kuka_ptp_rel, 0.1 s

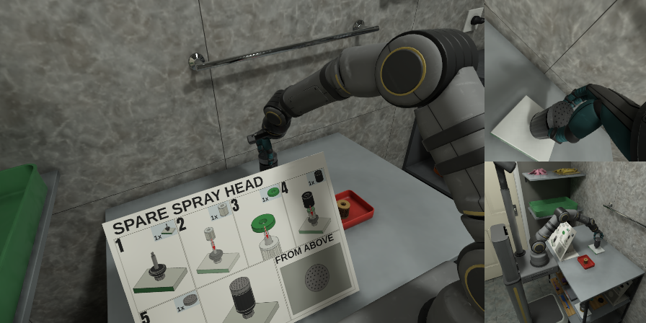R joints 4 38 13 85 -36 26 38, 626 39 126, -2 -2 -100, 99 -12 -2, 45, tips 13 11 104, 19 68 105, 3 69 105. Torso joints 587. Base. Camera 4 336 575, 79 -28 -55, -40 -91 -10

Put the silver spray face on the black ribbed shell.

PTP_REL {A1 -3.21, A2 3.45, A3 -2.16, A4 -5.89, A5 0.25, A6 9.42, A7 10.30}
GRIP(30.2)
SET_thumb({thumb_x 0.4, thumb_y -1.1, thumb_z 0.0})
SET_index({index_x -0.9, index_y -0.9, index_z -0.2})
